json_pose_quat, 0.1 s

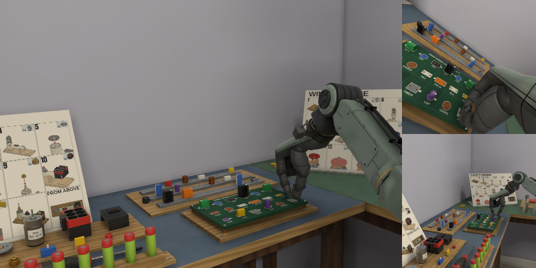R 430 -315 804, 3 -2 -100, 86 -52 3, 4, tips 20 39 148, 22 69 150, 9 54 76, -13 51 67. Base. Camera 130 513 1104, 56 -81 -18, -83 -56 -4
{"arm": {"position": [0.430, -0.315, 0.804], "rotation": [0.015, 0.871, 0.492, 0.007], "gripper": 0.004, "thumb": [0.020, 0.039, 0.148], "index": [0.022, 0.069, 0.150], "middle": [0.009, 0.054, 0.076], "ring": [-0.013, 0.051, 0.067]}, "base": [0.000, 0.000, 0.000]}

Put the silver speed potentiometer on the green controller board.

{"arm": {"position": [0.429, -0.314, 0.801], "rotation": [0.016, 0.870, 0.492, 0.007], "gripper": 0.000, "thumb": [0.021, 0.051, 0.145], "index": [0.024, 0.059, 0.147], "middle": [0.008, 0.054, 0.076]}}
